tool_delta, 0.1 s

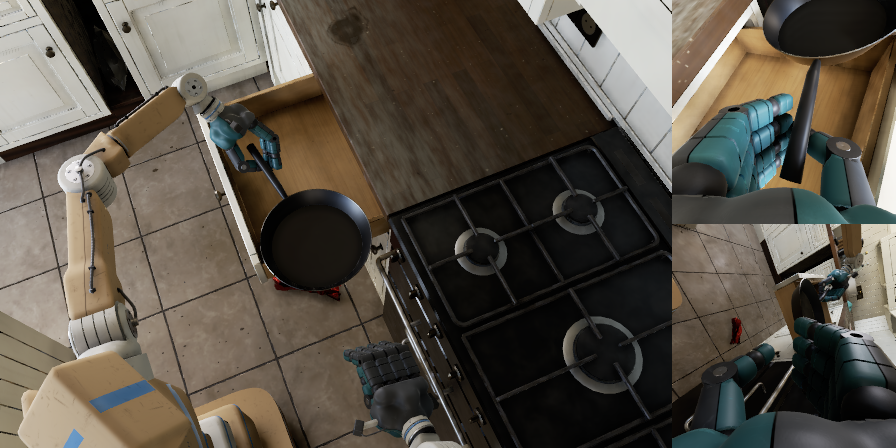R 21 1270 271, -47 45 76, 16 -80 57, 26, tips 0 -28 180, 43 24 184, 14 24 184, -14 24 184, -43 24 184. L -220 1324 809, 66 67 -35, -64 25 -73, 0, tips 0 16 176, 43 2 181, 14 2 181, -14 2 181, -43 2 181. Camera 2164, -3 90 43, 100 4 0

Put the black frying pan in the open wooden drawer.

R500500500500500500499t500500500i500500500m500500500r500500500l500500500 L480485488501498497500t500489496i500505498m500505498r500505498l500505498
